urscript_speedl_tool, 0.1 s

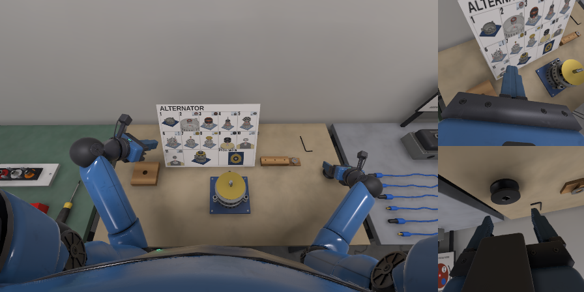R 511 780 390, 9 72 69, -99 -1 14, 78. L -231 582 375, 42 71 56, 80 -1 -60, 0. Base. Camera 849, 0 84 54, 100 0 0

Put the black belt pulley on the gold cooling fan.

speedl(in_tool([0.021, -0.004, 0.020, 0.04, -0.01, 0.00]), a=5) # right
rq_move(44) # right
speedl(in_tool([0.000, 0.000, 0.000, 0.00, 0.00, 0.00]), a=5) # left
rq_move(254) # left
set_base([0.000, 0.000, 0.00])
